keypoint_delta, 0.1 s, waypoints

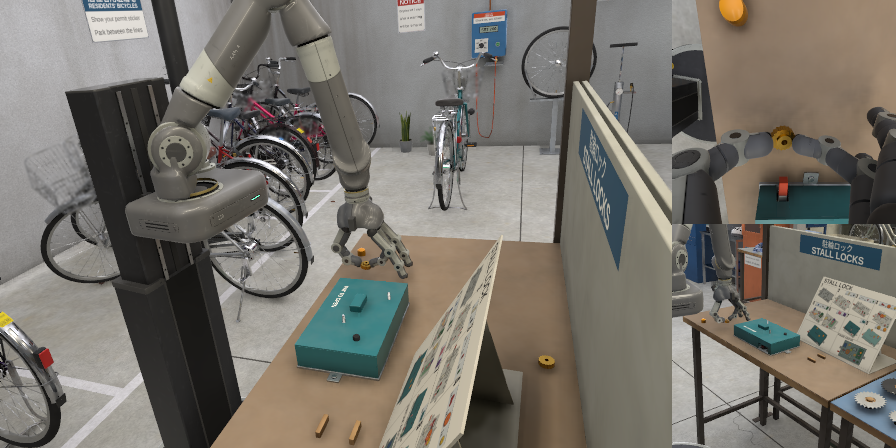R 20 563 1088, 4 100 -1, 94 -4 -34, 19, tips 0 -23 157, 30 100 174, 0 19 160, -30 100 174. Base. Camera 599, -4 38 93, 99 10 0

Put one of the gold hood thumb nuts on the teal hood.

R505475495512499493486501502t500503499i500500500m500496498r500500500 B499500500
